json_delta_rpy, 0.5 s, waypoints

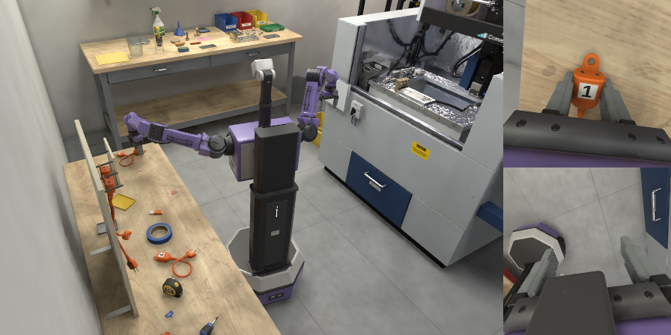R 415 -568 170, 0 0 -100, 0 -100 0, 94. L 498 612 19, 0 -4 -100, -95 -32 1, 39. Base. Camera -1444 593 1240, 76 -27 -59, -32 -95 2

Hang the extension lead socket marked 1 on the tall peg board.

{"right": {"position": {"x": 0.7, "y": -0.3, "z": -0.9}}, "left": {"position": {"x": 0.0, "y": 0.0, "z": 35.0}, "rotation": {"roll": 0.0, "pitch": -0.7, "yaw": 0.1}, "grip": 0.31}, "base": {"forward": 0.1, "left": 0.0, "turn_left": 0.1}}
